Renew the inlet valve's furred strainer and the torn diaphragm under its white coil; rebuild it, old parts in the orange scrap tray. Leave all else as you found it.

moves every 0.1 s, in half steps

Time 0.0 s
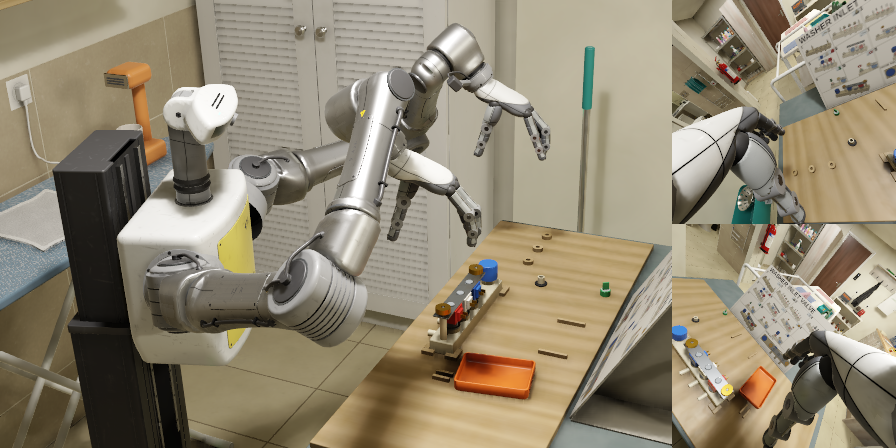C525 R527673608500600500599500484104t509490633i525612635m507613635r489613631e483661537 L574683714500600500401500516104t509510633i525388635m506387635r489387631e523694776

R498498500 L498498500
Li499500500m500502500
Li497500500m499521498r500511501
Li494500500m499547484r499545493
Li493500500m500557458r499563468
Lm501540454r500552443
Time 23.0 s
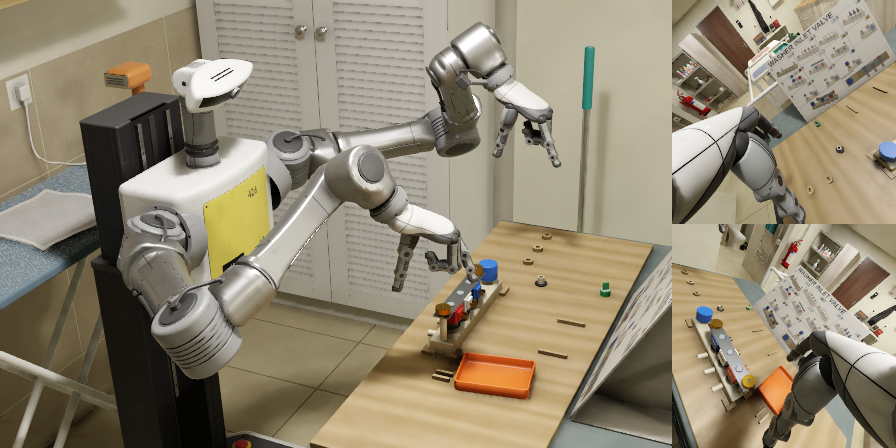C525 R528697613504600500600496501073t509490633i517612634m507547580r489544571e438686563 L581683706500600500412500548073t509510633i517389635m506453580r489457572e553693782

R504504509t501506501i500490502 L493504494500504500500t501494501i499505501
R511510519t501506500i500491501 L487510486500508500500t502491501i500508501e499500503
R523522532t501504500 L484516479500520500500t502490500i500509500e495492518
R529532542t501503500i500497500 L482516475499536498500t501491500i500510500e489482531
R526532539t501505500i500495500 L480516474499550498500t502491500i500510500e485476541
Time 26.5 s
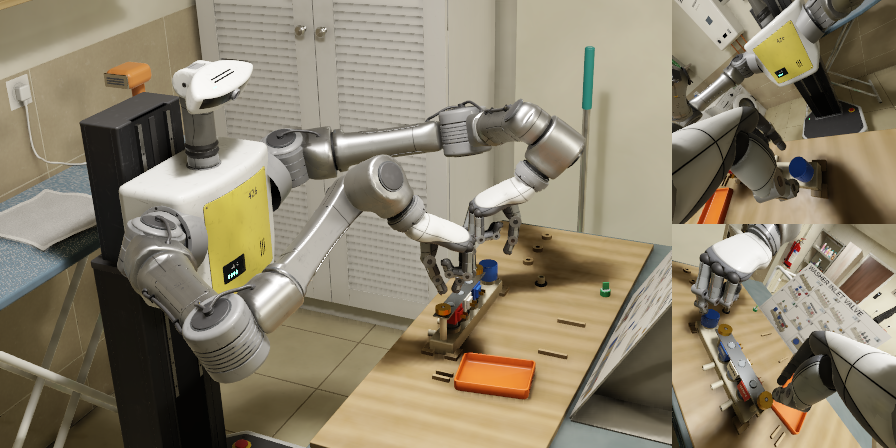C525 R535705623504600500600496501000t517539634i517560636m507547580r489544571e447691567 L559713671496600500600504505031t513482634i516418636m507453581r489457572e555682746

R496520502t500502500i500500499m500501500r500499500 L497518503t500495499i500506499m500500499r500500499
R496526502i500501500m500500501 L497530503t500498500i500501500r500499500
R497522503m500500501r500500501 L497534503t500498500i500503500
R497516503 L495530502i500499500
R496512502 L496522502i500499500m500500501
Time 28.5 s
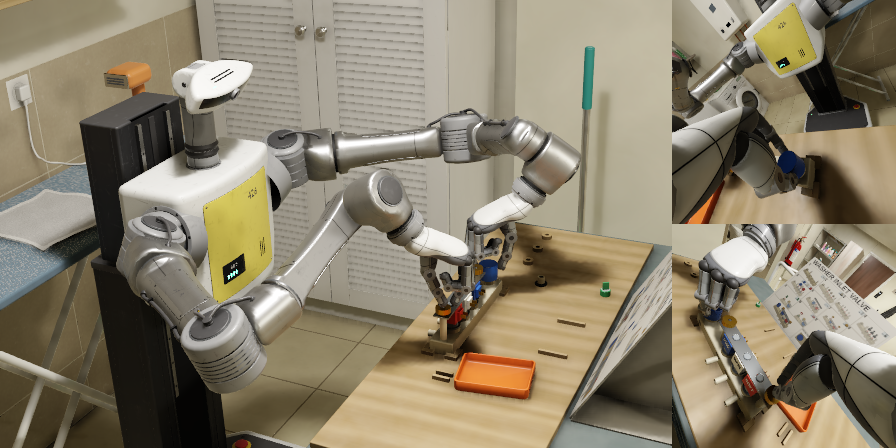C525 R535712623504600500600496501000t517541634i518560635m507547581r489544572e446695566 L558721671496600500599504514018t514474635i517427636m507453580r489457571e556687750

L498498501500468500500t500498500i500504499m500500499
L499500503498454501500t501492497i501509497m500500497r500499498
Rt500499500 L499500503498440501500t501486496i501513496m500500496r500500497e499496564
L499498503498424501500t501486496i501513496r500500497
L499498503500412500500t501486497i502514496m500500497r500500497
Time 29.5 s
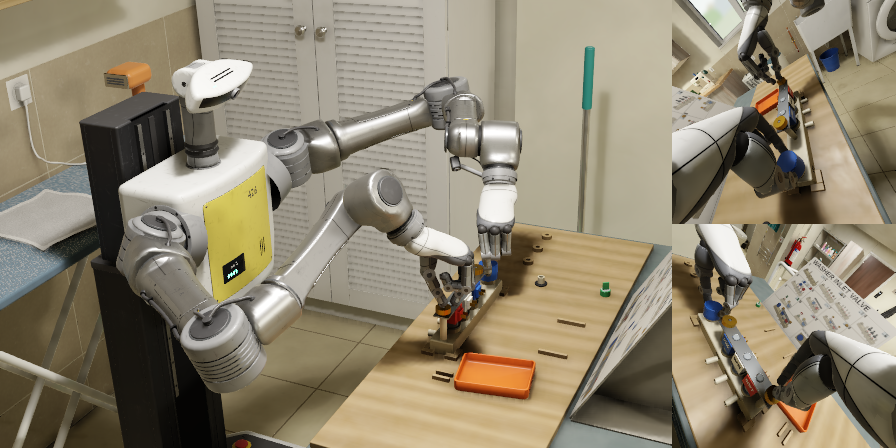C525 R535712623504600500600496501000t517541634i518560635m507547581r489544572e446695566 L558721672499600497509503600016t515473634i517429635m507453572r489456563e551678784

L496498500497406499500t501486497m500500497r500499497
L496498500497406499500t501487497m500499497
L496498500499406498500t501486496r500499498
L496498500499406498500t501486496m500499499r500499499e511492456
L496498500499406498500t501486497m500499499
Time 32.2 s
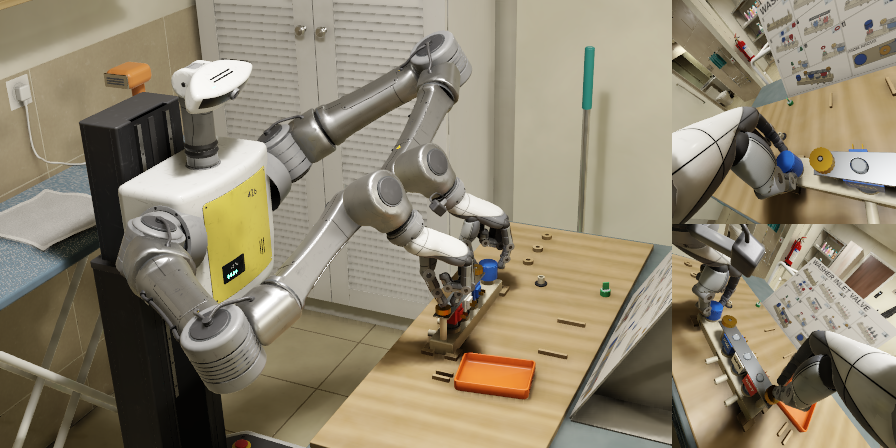C525 R535712623504600500600496501000t517541634i518560635m507547581r489544572e446695566 L558721671504600501400504497021t514474634i517425636m507451567r489453560e544648756

L499498503498608501500t499505500i500494499m500502507r500503506
L499498503498610501500t500503500i500497500m500502508r500503507
L500498504498610501500m500500507r500502507
L500498504497608499500m500500505e490524581
L501496502496604502500m500499504r500500503
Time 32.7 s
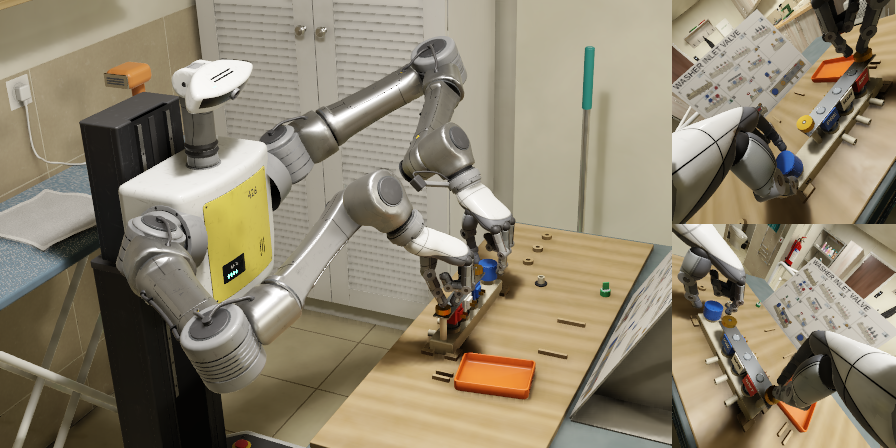C525 R535712623504600500600496501000t517541634i518560635m507547581r489544572e446695566 L558722672503600499432502574026t514479634i517420635m507453577r489457569e545656781

L503496501496596502500
L502496499496588502500
L502498499498586501500e523548492
L499498498500592500500e542590475
L498500501501602502500
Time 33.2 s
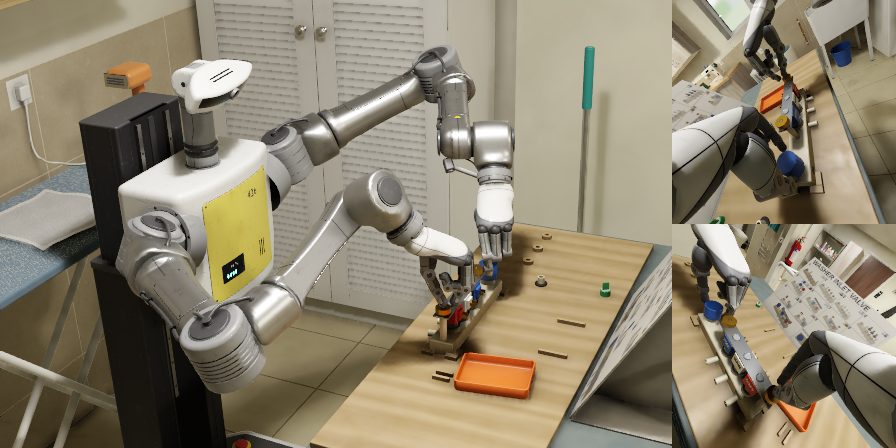C525 R535712623504600500600496501000t517541634i518560635m507547581r489544572e446695566 L558721671501600497508503600027t514479634i517420636m507453580r489457571e547665783

L498498501500608504500
L496496500500610504500
L495498498501610502500e527544388
L495498498503606501500
L496498500503592501500
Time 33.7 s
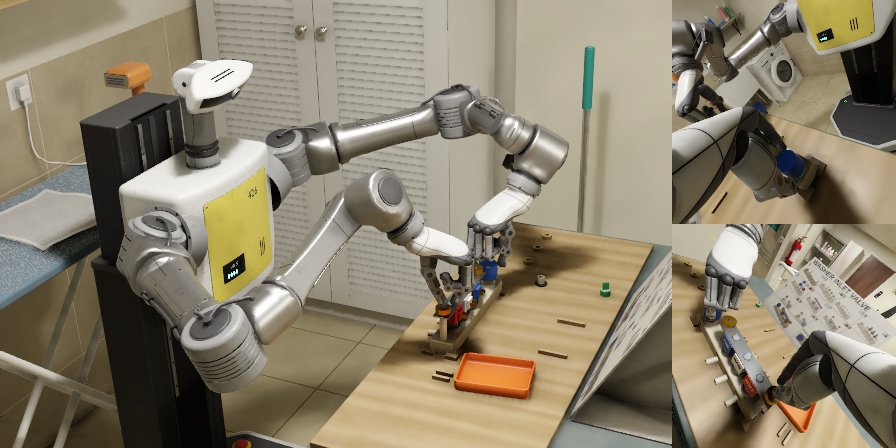C525 R535712623504600500600496501000t517541634i518560635m507547581r489544572e446695566 L558721672497600497590503544027t514479634i517420636m507453580r489457571e555678762

L496498502503574501500e502502410
L498498501503550501500
L497496499503530501500
hold
L499500503502504499500
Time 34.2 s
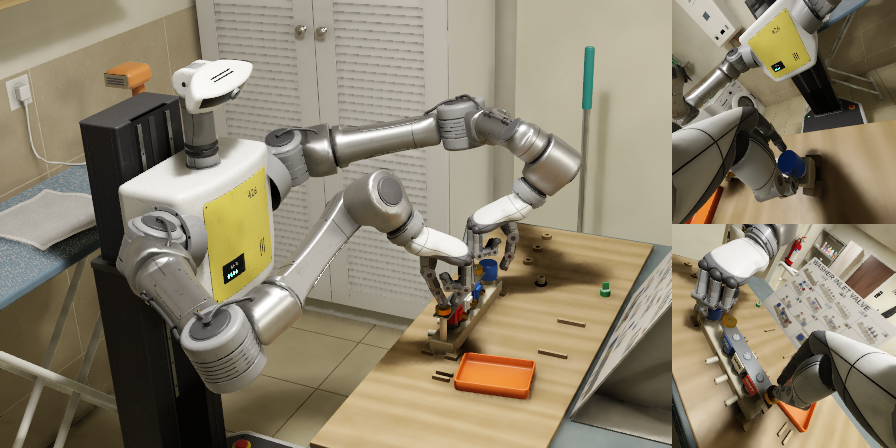C525 R535712623504600500600496501000t517541634i518560635m507547581r489544572e446695566 L558721671496600499600504506027t514479634i517420636m507453580r489457571e555678749

hold
hold
Lt500498501i499503500
L498498501500498500500t501496501i500505500
Rt500498500 L498498501500496500500t501496500i500505500
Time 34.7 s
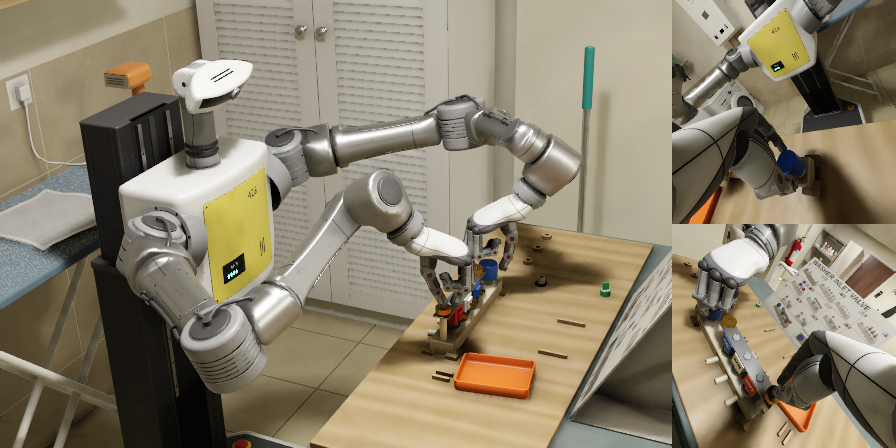C525 R535712623504600500600496501000t517541634i518560635m507547581r489544572e446695566 L558721671496600500600504506022t514476635i516423636m507453580r489457571e555678749

L498498501500494500500t501494500i500506500
L498498501500492500500t501495500i500506500
Rt500498501 L498498501500486500500t500501500i500506500
L497498503500478500500t500496499i500504499e500496520
L497498503500468500500t501490498i501508498m500500498r500500498
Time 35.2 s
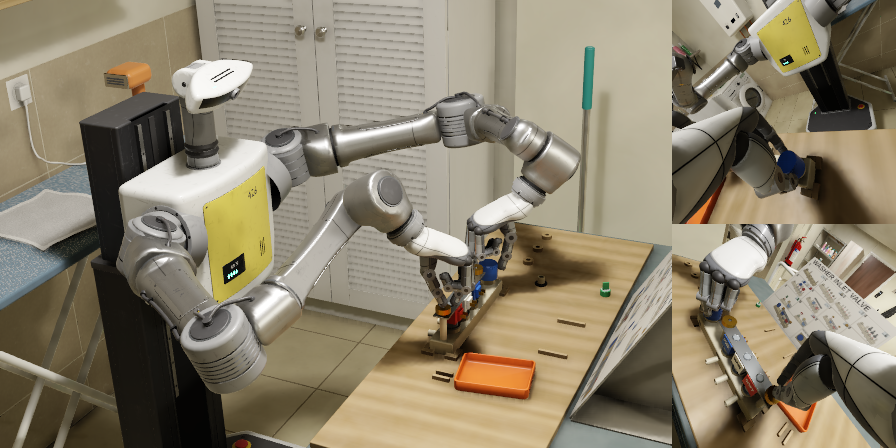C525 R535712623504600500600496501000t517541634i518560635m507547581r489544572e446695566 L558721672496600500598504519018t514475634i516428636m507453580r489457571e555678752

L499498503500454500500t502484496i502512496m500500496r500500497
L501498502498440501500t501484496i502513496r500500497e497488558
L499498503497424499500t501483496i501514496m500500497r500500497
L499498503497412499500t501484496m500500497r500500497
L498496501497408499500t501485496i502514496m500500497r500500497e480470585
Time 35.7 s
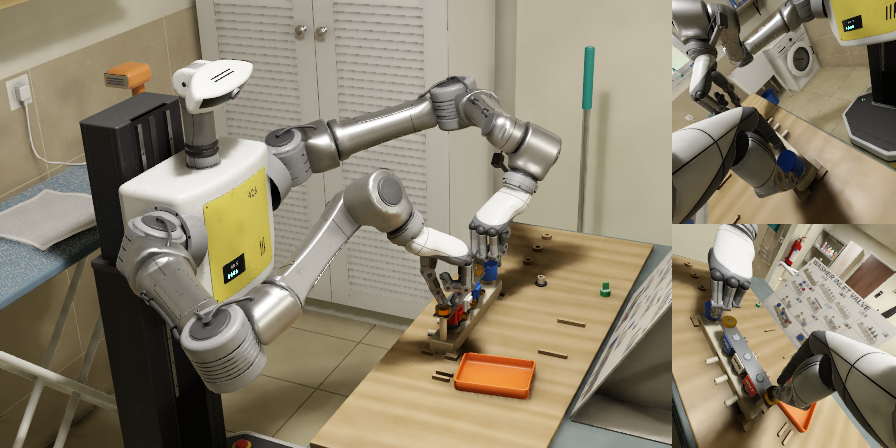C525 R535712623504600500600496501000t517541634i518560635m507547581r489544572e446695566 L558721671498600498568503573016t515473634i516429635m507452575r489457566e553674769

L498496501498406501500t501485496m500500497r500499497
L498498501497404499500t501485496m500500497r500499497
L498498501497406499500t501484496m500500497r500499497e468444551
L496496502497408499500t501485496m500500497
L496498502497410499500t501485497m500500497r500499498
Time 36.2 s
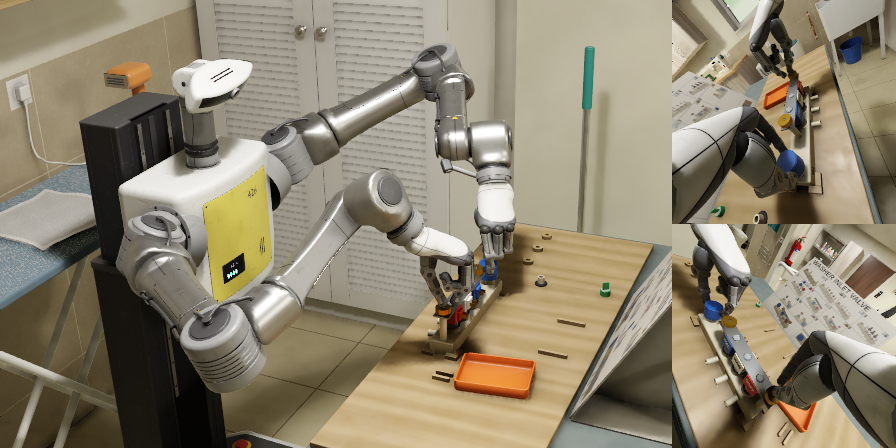C525 R535712623504600500600496501000t517541634i518560635m507547581r489544572e446695566 L558721672500600498493502600016t515473634i517429635m507452570r489455561e546661784

L494498501497410499500t501485496m500499498
L496496500497408497500t501485496m500499498r500498499
L495496498498406496500t501485496
L495496498499406498500t501485496
Rt500499500 L497496497499406498500t501485496e510478424
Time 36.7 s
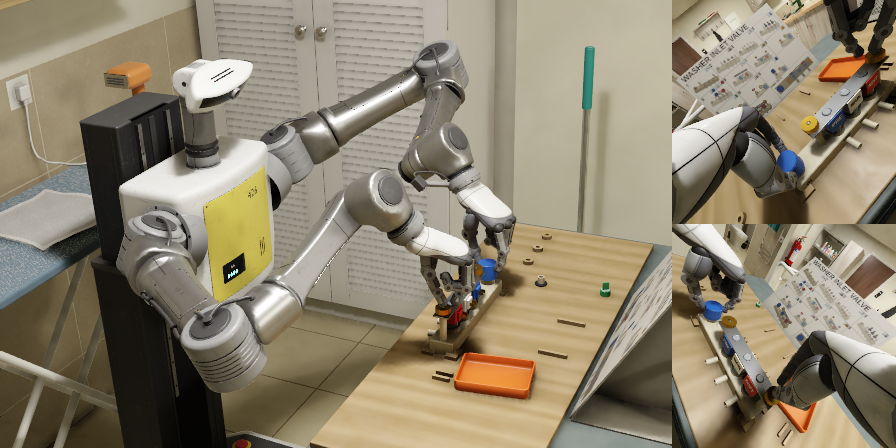C525 R535712623504600500600496501000t517540635i518560635m507547581r489544572e446695566 L558721672502600497427503569016t515473634i517429635m507451567r489453560e546658780

L497496497499408498500t501485497
L497496497501406497500t501485497
L497498497502406499500t501485496e499472389
L497496497504406498500t501484496
L497496497504408498500t501484496
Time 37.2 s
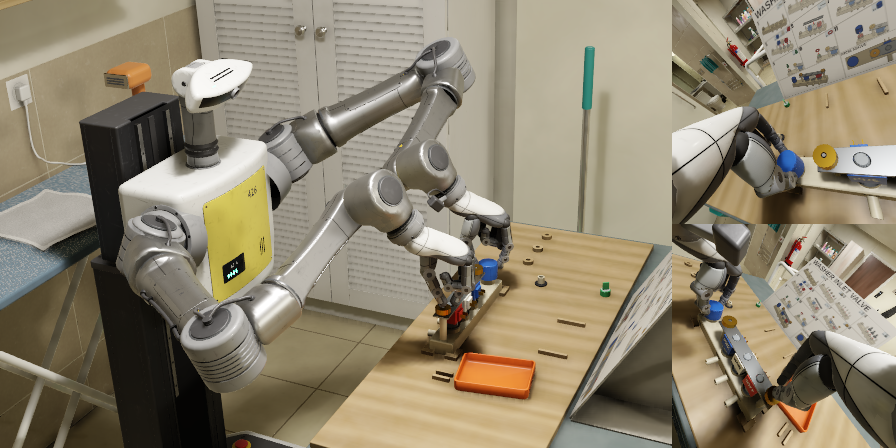C525 R535712623504600500600496501000t517540634i518560635m507547581r489544572e446695566 L558721672503600499400503494016t515473634i517429635m507451567r489453560e546651757

L497498497504418498500t501485496
L497496497502434499500t501485496e481478426
L497496499502454499500t501485496e478472444
L497496499502470499500t501486497e481476460
Rt500500501 L499496498502486499500t501486497
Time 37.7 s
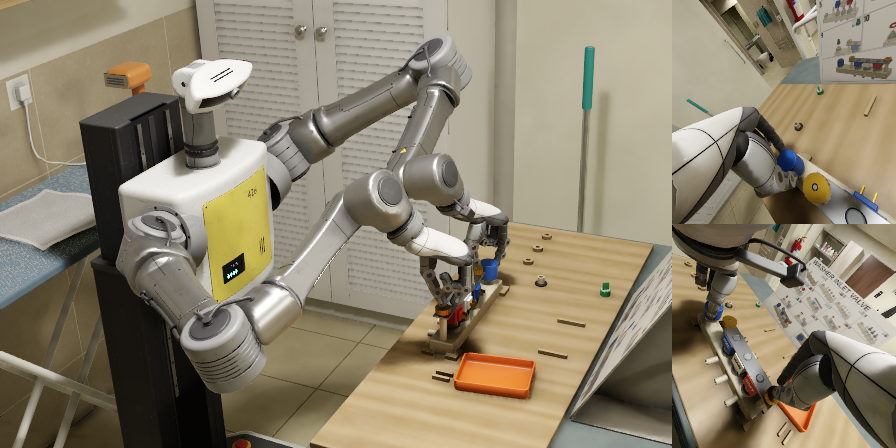C525 R535712623504600500600496501000t517541634i518560635m507547581r489544572e446695566 L558721672503600502417503445016t515472634i517428635m507451567r489453560e542646742

Lt501486497
Lt501486497
Rt500499500 Lt501486497
Lt501489497i502512497
L497498499500504500500t500496499i500505499
L497498499500510500500t500501500i500499500
L500498500500532500500
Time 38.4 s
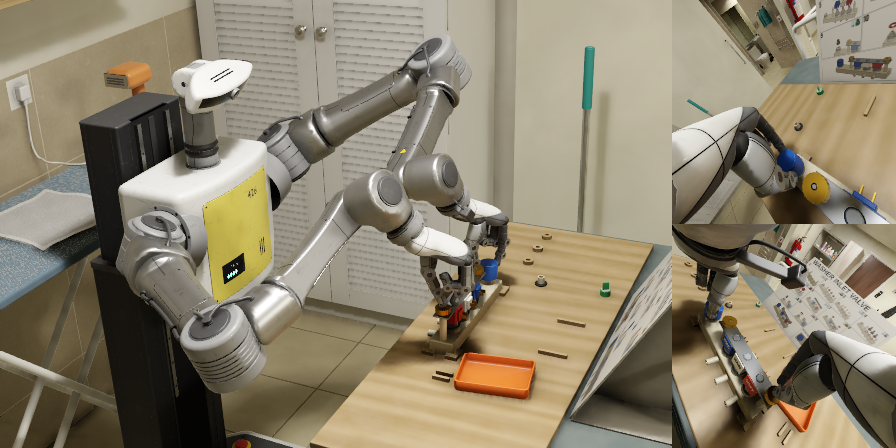C525 R535712623504600500600496501000t517541635i518560635m507547581r489544572e446695566 L558721672503600502416504446018t515472634i516426636m507451567r489453560e542645742

Rt500499500 L500498500500556500500t500501500
L499498503499580498500t500501500i501500500e513512575
L499498503499598498500t500503500i501499500
L499498503498606501500t499506500i500495500m500501503r500501503
L499498503498608501500t499505500m500501506r500501505e510538618
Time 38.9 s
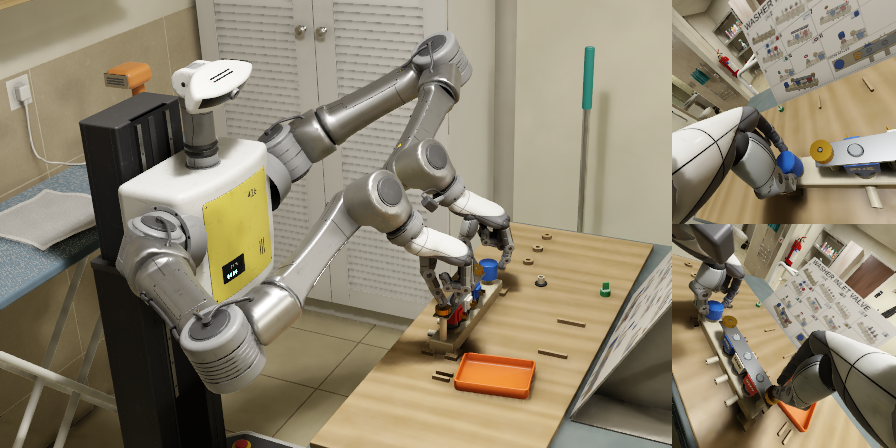C525 R535712623504600500600496501000t517541634i518560635m507547581r489544572e446695566 L558721671504600500401504514023t514476634i517424636m507452568r489453561e545649761

Rt500498500 L499498503498608501500t499502500m499500507r500501506
L499498503498610501500m499500507r500501506e494532601
L499498503496608502500m500500506r500501505
L500498504496604502500m500501505r500502504
L501498502496598502500m500500502
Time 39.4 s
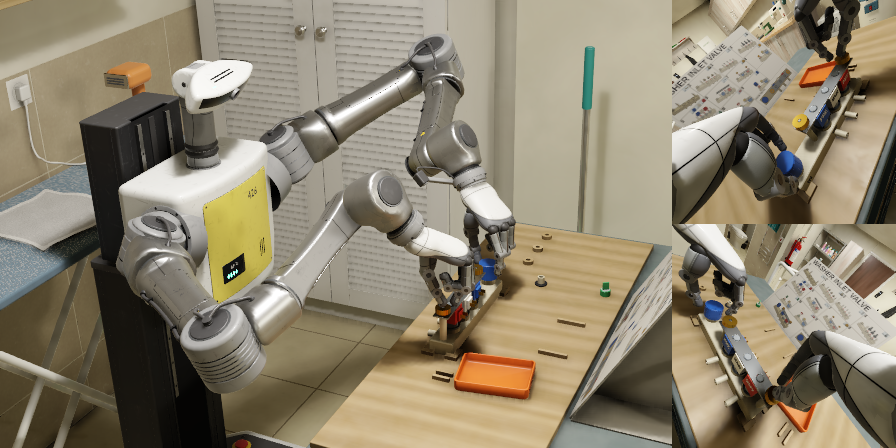C525 R535712623504600500600496501000t517540634i518560635m507547581r489544572e446695566 L558721672502600498453503588026t514479634i517420636m507453579r489456570e544656783

Rt500500501 L503496501498590501500m500500501
L502496499498584501500m500500501e522542490
L499498498499590503500e538576477
L498500501500600504500
Rt500499500 L497498499500608504500
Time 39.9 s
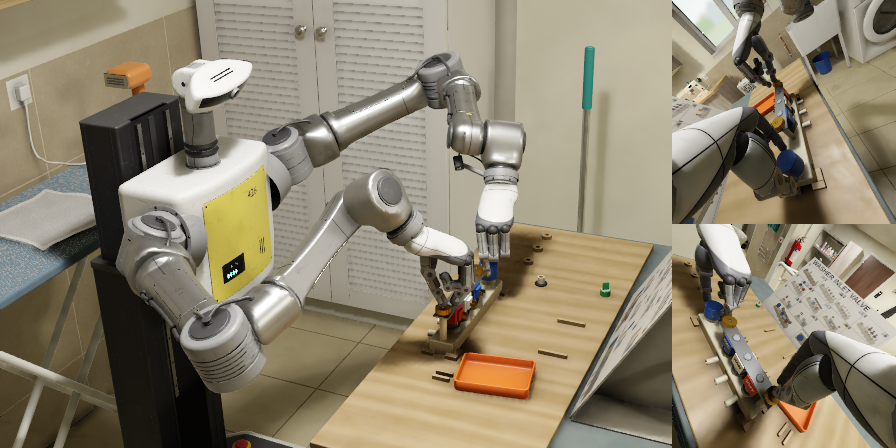C525 R535712623504600500600496501000t517541635i518560635m507547581r489544572e446695566 L558721672500600497524503597026t514479634i517420636m507453580r489457571e549667781

L495496498501608502500
L495498498501608502500e529546391
L495498498501606502500
L497498499503594503500
L497498499505576502500e502512405
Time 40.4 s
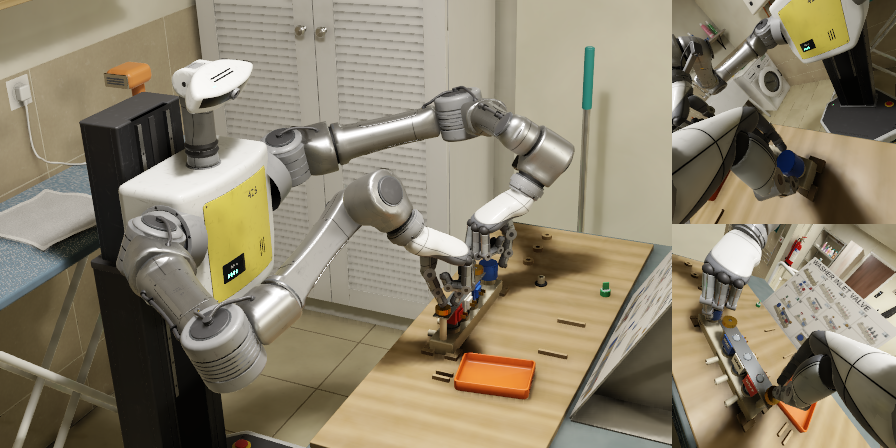C525 R535712623504600500600496501000t517541634i518560635m507547581r489544572e446695566 L558721672497600497595504531026t514479634i517420636m507453580r489457571e555678758

L496498500504552500500e496492432
L496498500502532499500
hold
hold
hold
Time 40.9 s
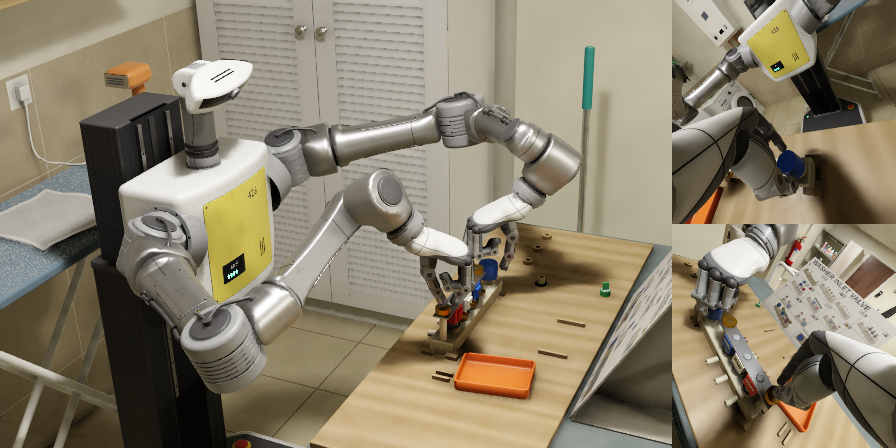C525 R535712623504600500600496501000t517541634i518560635m507547581r489544572e446695566 L558721671496600499600504505026t514479634i517420636m507453580r489457571e555677749

Lt501498500i500503500
Lt501495500i500506500
L499498503500496500500t501495500
L499498503500494500500t501495500i500506500
L498498501500490500500t501496500i500506500
L498498501500486500500t500501500i500506500
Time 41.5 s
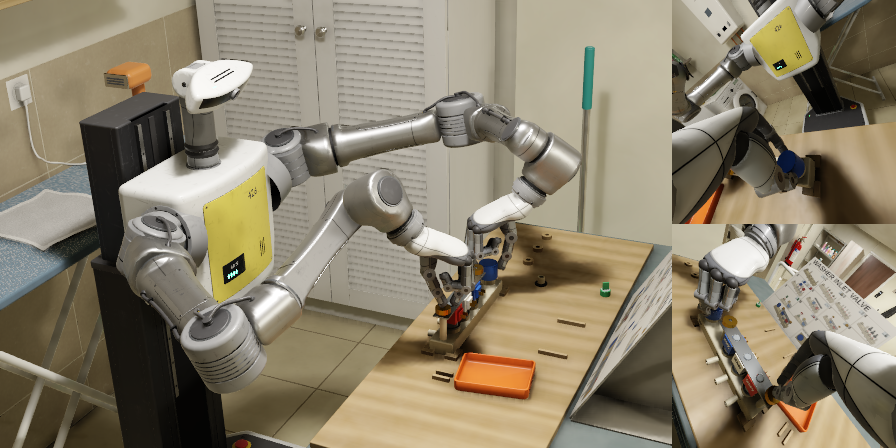C525 R535712623504600500600496501000t517541634i518560635m507547581r489544572e446695566 L558721671496600499599504509018t515474634i517427636m507453580r489457571e555677750

L498500501500478500500t500496499i500505499
L499500503500470500500t501490498i501509497m500500497r500500498e500496526
L499498503500454500500t501484496i501513495r500500497
L499498503500440500500t501485496i501514496m500500496r500500497
L499498503498424501500t501485496i502514496m500500497r500500497e492482576
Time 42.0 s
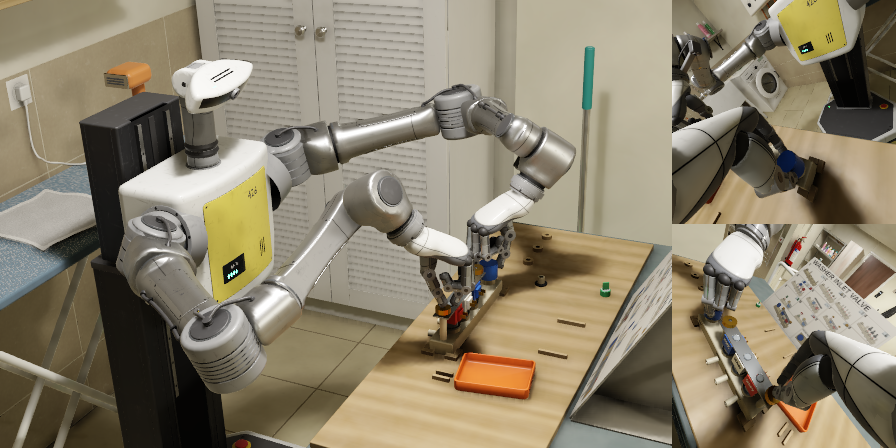C525 R535712623504600500600496501000t517541634i518560635m507547581r489544572e446695566 L558721671497600499591503542016t515473634i516429635m507453577r489457568e554675760

L499496503498412501500t501485497m500500497r500500497
L499496503497406499500t501485497m500500497r500500497
L498496501497406499500t501485497m500500497r500499497e473456577
L498498501497406499500t501486496m500500497r500499497
L498498501497406499500t501485496m500500497r500499497
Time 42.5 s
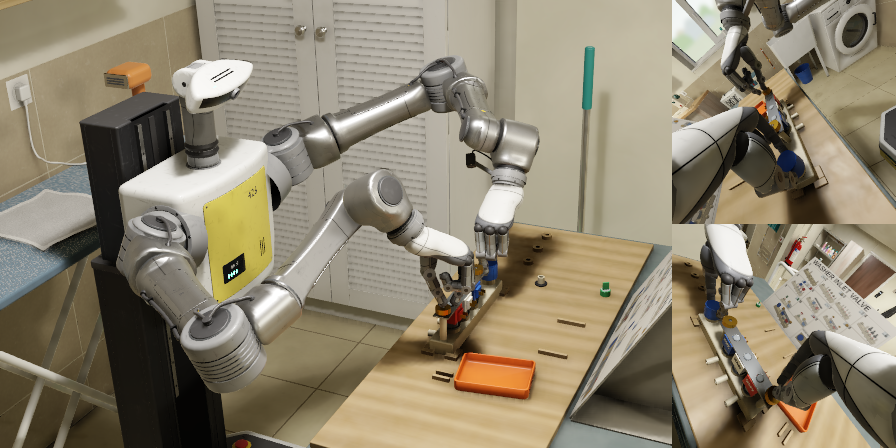C525 R535712623504600500600496501000t517541634i518560635m507547581r489544572e446695566 L558721671498600498533502594016t515472634i517428635m507453572r489456563e548664780

L496498502497410499500t501485496m500500497
Rt500499500 L496498502497414499500t501486497m500499497r500499498
L494498501497412499500t501486496
L496498500497410497500t501486496r500498499e499488487
L496496500498406496500t501485496
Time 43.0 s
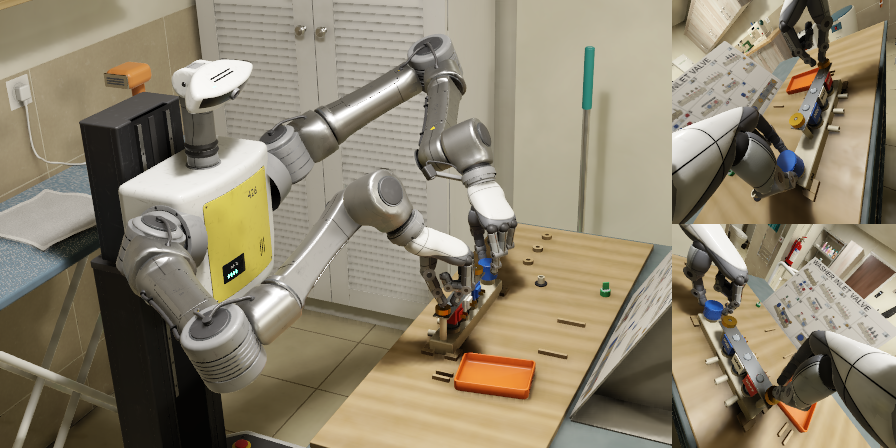C525 R535712623504600500600496501000t517540634i518560635m507547581r489544572e446695566 L558721672501600497456503590016t515472634i517428635m507452568r489454560e544656784

L495496498499406498500t501485497
L497496497499406498500t501486497
L497496497499406498500t501486497e506474410
L497498497501406497500t501485496
Rt500501500 L497496497501406497500t501485496e496468391
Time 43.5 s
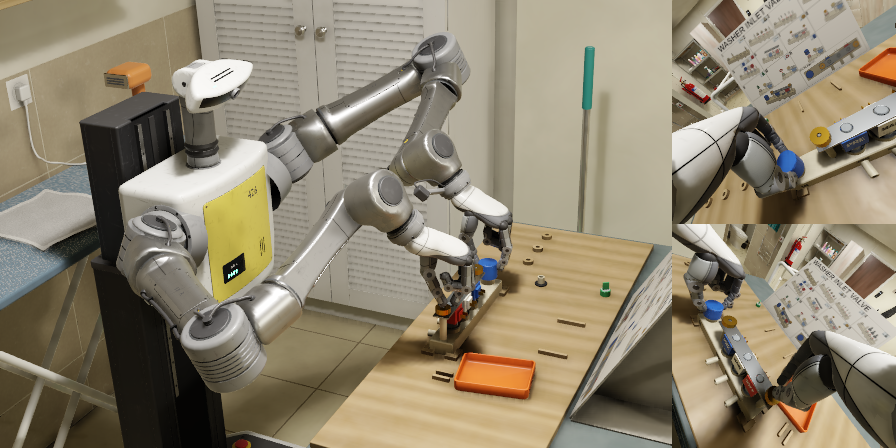C525 R535712623504600500600496501000t517540634i518560635m507547581r489544572e446695566 L558721672502600498407503535016t515473634i517428635m507452568r489453560e545651767

L497496497502406499500t501485496
L498496496504406498500t501486497
L497496497504418498500t501486497e484482404
L497496497504434498500t501486497
L497496499502454499500t501486497
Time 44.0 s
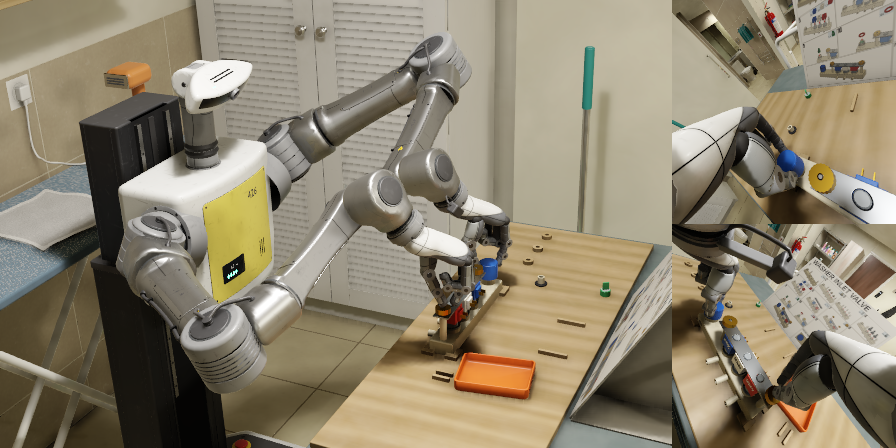C525 R535712623504600500600496501000t517541634i518560635m507547581r489544572e446695566 L558721672503600501411503455016t515472634i517428635m507452568r489453560e543646745

L497498499502470499500t501486497i502515496
L499498498502484499500t500486497
Lt500486497
Lt500487497
Lt500486497
L498498501t500486497
Lt500486497
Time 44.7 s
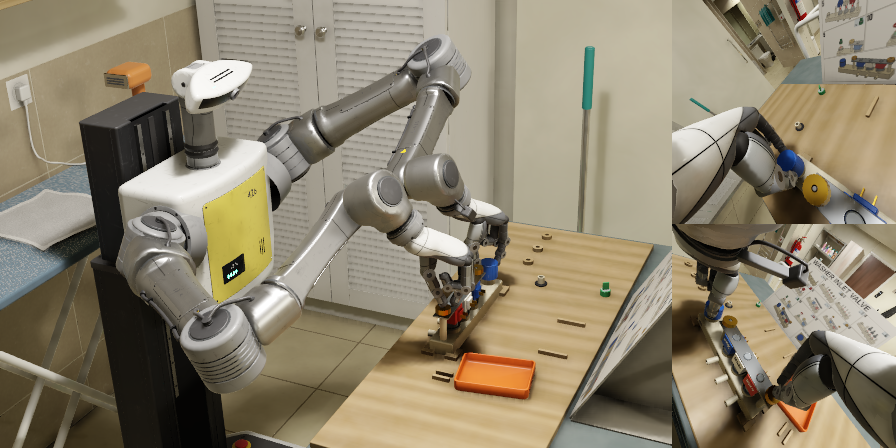C525 R535712623504600500600496501000t517541634i518560635m507547581r489544572e446695566 L558721672503600502418504443016t515472634i517428635m507452568r489453560e542645741

Lt500486496
Lt500486496
Lt500487496
Lt500487497
Lt500487497
Lt500487497
Lt500486497
L498498501500502500500t500492498i501509498
L499498498500506500500t500499500i500501500
Rt500499500 L499498498499520498500t500501500i500499500
L499498498499542498500t500501500
L499498503500568500500t500501500i501500500
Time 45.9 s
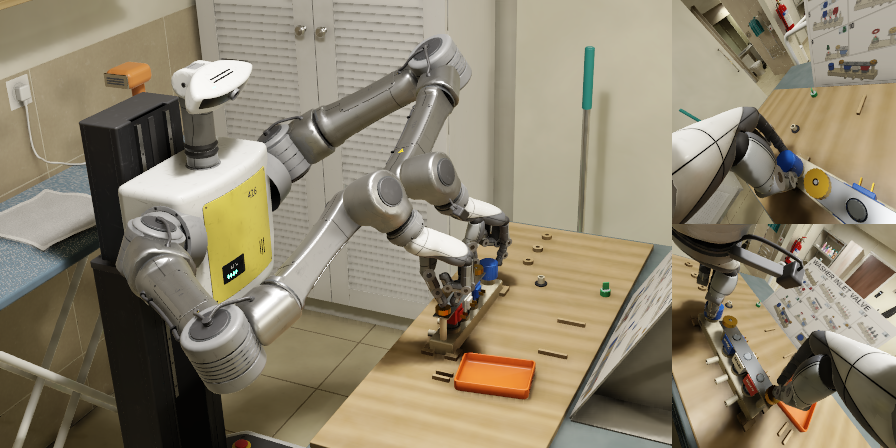C525 R535712623504600500600496501000t517541634i518560635m507547581r489544572e446695566 L558721671504600502410504456018t515473634i516426636m507452568r489453560e543646744

L499498503498590501500t500501500i500499500
L499498503498604501500t499504500i500496500e515526609
L499498503498608501500t499506500i500494500m500501505r500502505
L498500505498608501500t499506500m500502508r500503507
L500500504498608501500t500502500i500498500m500502508r500503507e499538607
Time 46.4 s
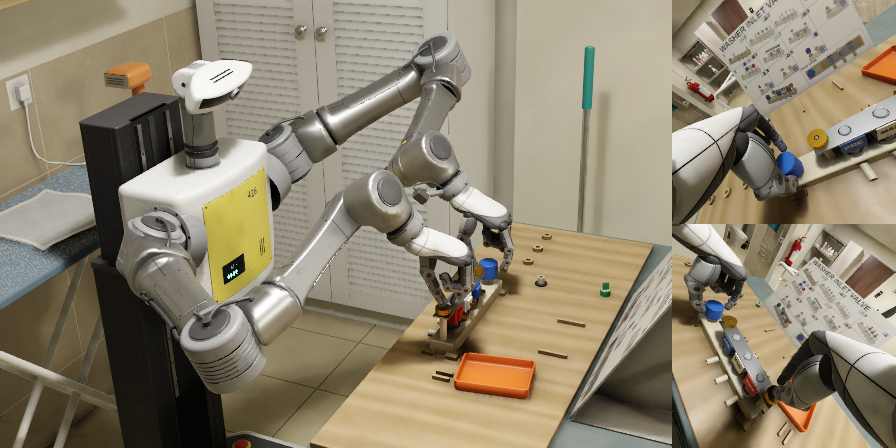C525 R535712623504600500600496501000t517541634i518560635m507547581r489544572e446695566 L558721671503600500409503541026t514479634i517420636m507453573r489455565e546652770

Rt500500501 L500498504498608501500m500500506r500501506
L499498503496606502500m500499504
L501498502496600502500
L503498501496592502500r500500501
L502496499498586501500m500500501e510520498
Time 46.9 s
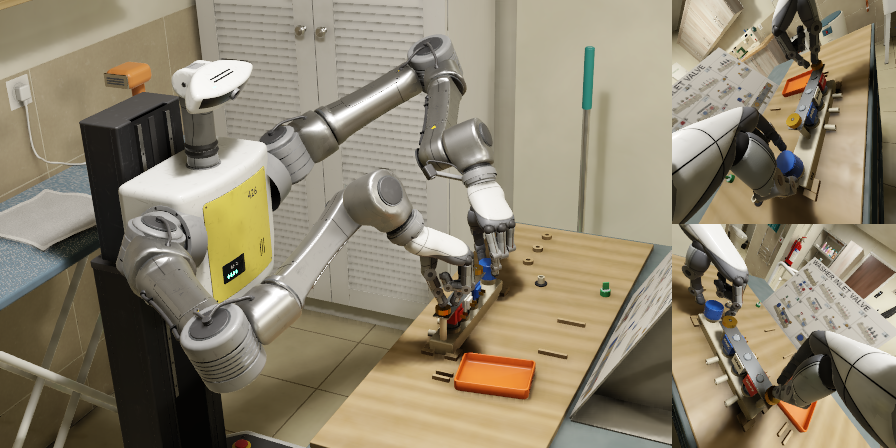C525 R535712623504600500600496501000t517541635i518560635m507547581r489544572e446695566 L558721672502600497477503597027t514479634i517419636m507453580r489456571e544656785

Rt500499500 L500498500499588503500r500500501e531564482
L500498500499596503500
L498500501500604504500
Rt500499500 L495496498502608504500
L495498498502610504500
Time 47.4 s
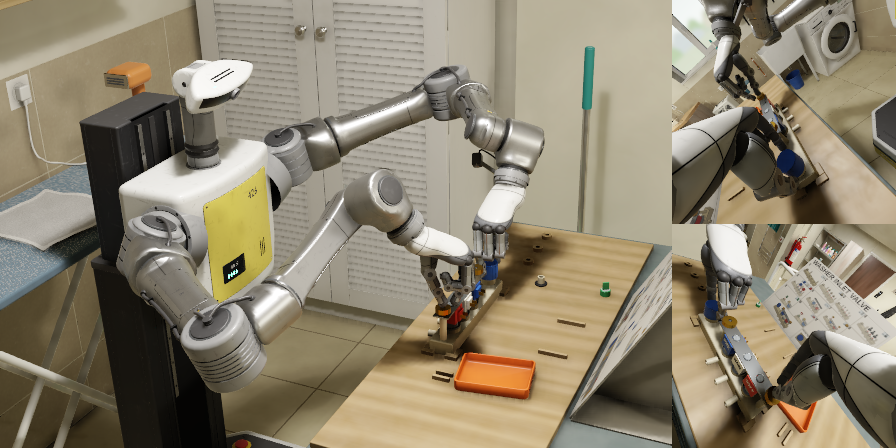C525 R535712623504600500600496501000t517541635i518560635m507547581r489544572e446695566 L558721672499600497550503586027t514479634i517419636m507453580r489456571e552672775

L496498500501610502500e524538385
L496500500501600502500
L495496498503586501500
L496498500505562502500e500506419
L497498499504542500500e495492443
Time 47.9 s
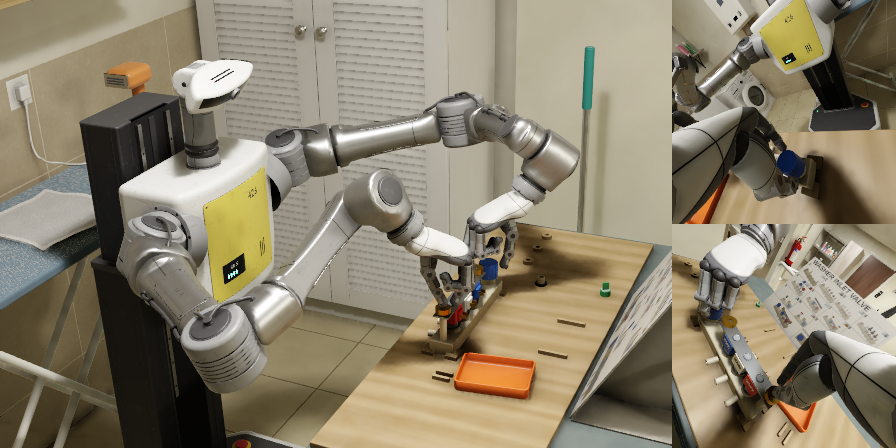C525 R535712623504600500600496501000t517541634i518560635m507547581r489544572e446695566 L558721671496600499599504515027t514479634i517419636m507453580r489456571e555678752

L498498501503522501500
Rt500499500
hold
hold
Lt500498500i499503500
L498498501499498498500t501495500i500506500
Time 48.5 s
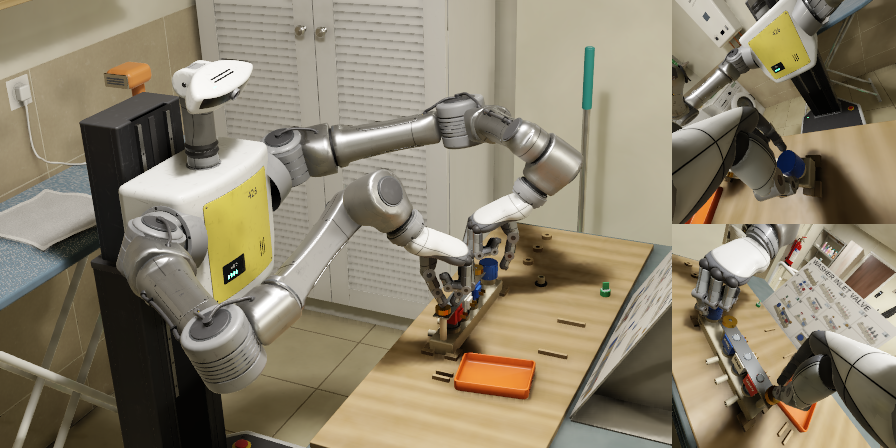C525 R535712623504600500600496501000t517541634i518560635m507547581r489544572e446695566 L558721671496600500600504505026t514478634i516420636m507453580r489456571e555677748

L498500501499496498500i500506500
L499500503500494500500t501496500i500507499
L499498503500492500500t500501500i500506500
L498498501500486500500i500506500
L498498501500478500500t500496499i500504499r500500499
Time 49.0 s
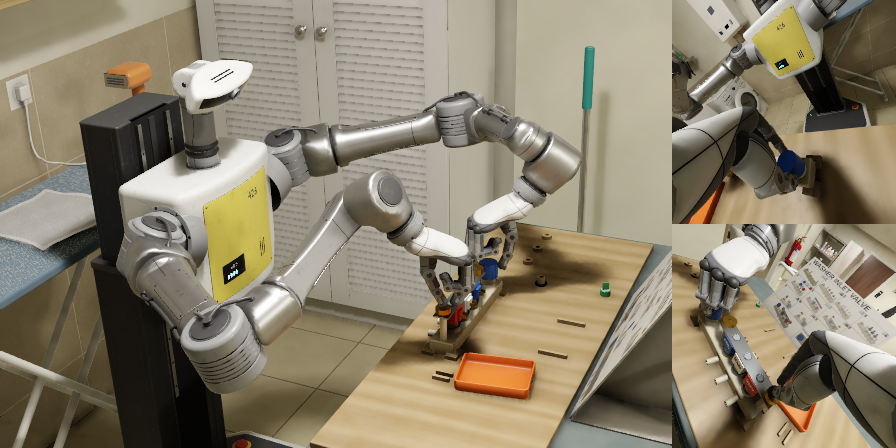C525 R535712623504600500600496501000t517541634i518560635m507547581r489544572e446695566 L558721671496600500599504512020t514476634i516428636m507453580r489456571e555677751

L499500503500470500500t501491499i501507498m500500497r500500497
L499498503500454500500t501489498i502509497e499488542
L499498503498438501500t501489498i502510497m500500496r500500497
L499498503498422501500t500489498i501511497m500500497r500500497
L499498503497414499500t501487497i501512496m500500497r500500497e486476587
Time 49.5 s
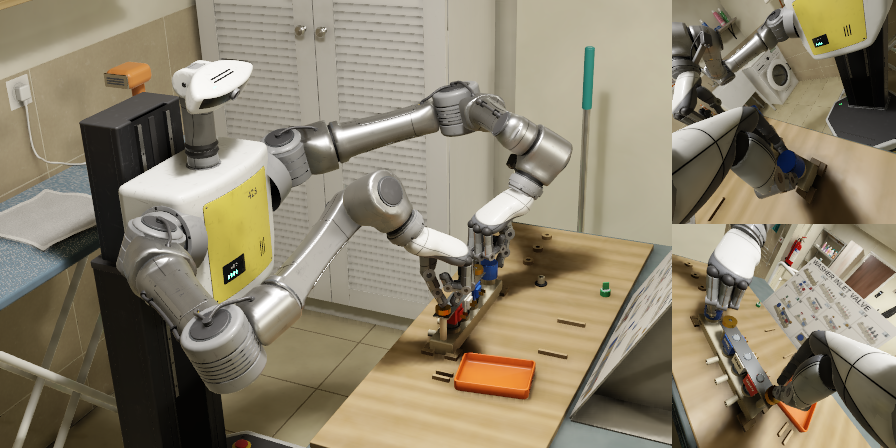C525 R535712623504600500600496501000t517541634i518560635m507547581r489544572e446695566 L558721671497600499584504554016t515474634i517429635m507453576r489456567e554674764

L499496503497408499500t501487497m500500497r500500497
L497496503497406499500t501487497m500500497r500499497
L499498503497406499500t501488497m500500497r500499497e468450566
L498498501497406499500t501488497m500500497r500499497
L496496502497410499500t500488497m500500497
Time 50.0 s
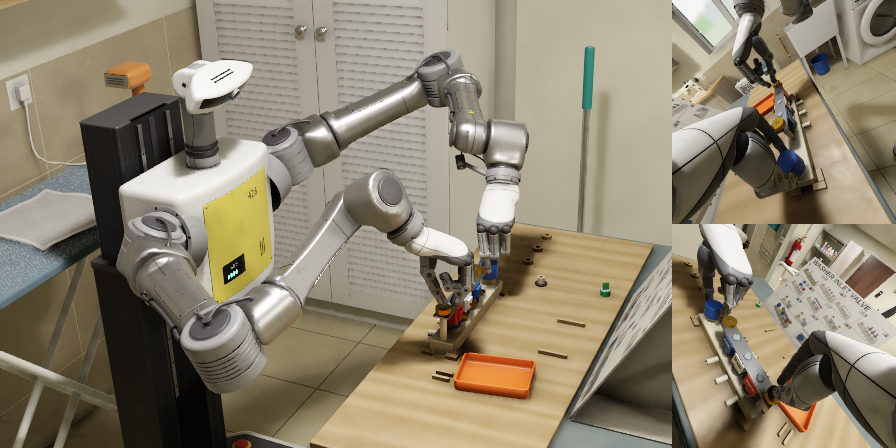C525 R535712623504600500600496501000t517541634i518560635m507547581r489544572e446695566 L559721671499600498517502599016t515473634i517429635m507453571r489455562e547662782

L496496502497412499500t500488497m500499497r500499498
L494498501497412499500t501488497
L496496500497410499500t501488497r500499499
L496496500497408497500t501488497
L495496498498406496500t501488497e512488447
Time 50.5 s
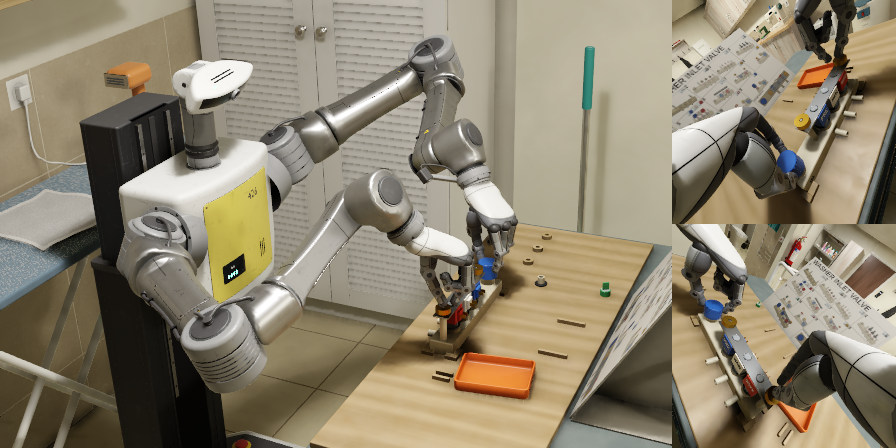C525 R535712623504600500600496501000t517541634i518560635m507547581r489544572e446695566 L558721672501600497442503581017t515473634i517429635m507452568r489454560e544656783

Rt500500501 L497496497499404498500t501488497
L497496497499406498500t501488497e506470410
L497496497501406497500t501487497
L497496497501406497500t501487497i502512497
L496496495502406499500t501487497e491472388
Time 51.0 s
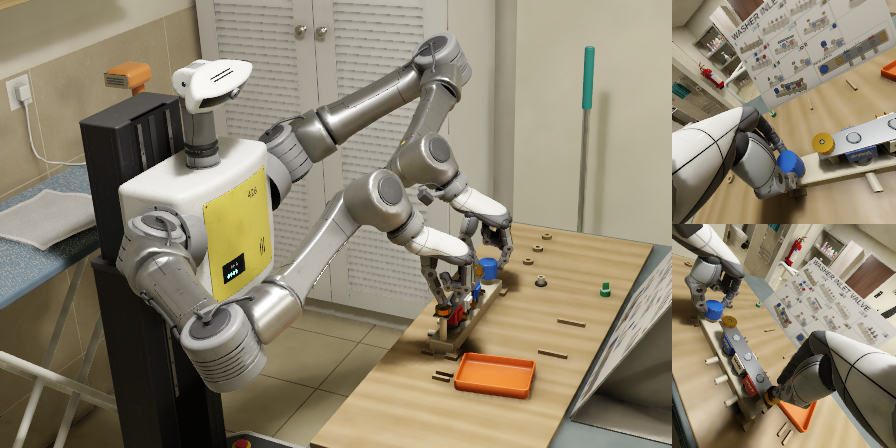C525 R535712623504600500600496501000t517541635i518560635m507547581r489544572e446695566 L558721672503600498401503512017t515473633i517429635m507452568r489454560e545650763

L497496497502406499500t501487497
Rt500500499 L497496497504418498500t500488497
L497496497504432498500t500488498
L497496497504452498500t500488498e486488443
Rt500499500 L497496497502470499500t500489498e484484459
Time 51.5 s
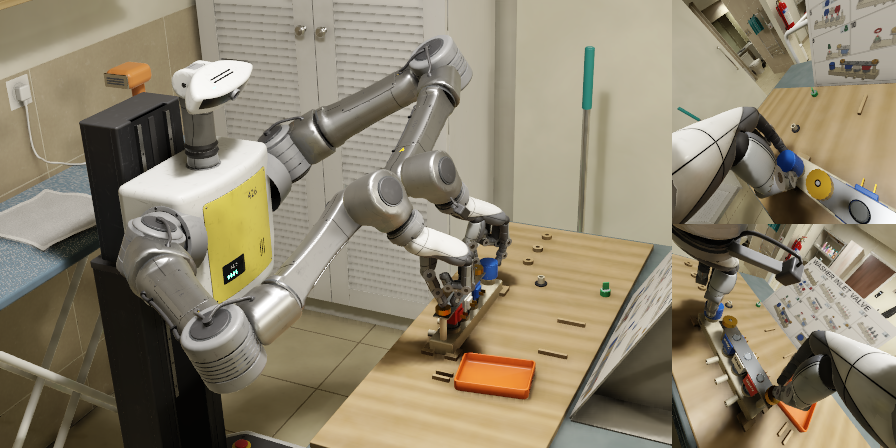C525 R535712623504600500600496501000t517541634i518560635m507547581r489544572e446695566 L558721672503600501414503449016t515472634i517429635m507452568r489454560e542646743

L497496499502484499500t500489497
Lt500489497
Lt500489497
Lt500489497
Lt500491498i501512497
L499498498500504500500t500496499i500505499
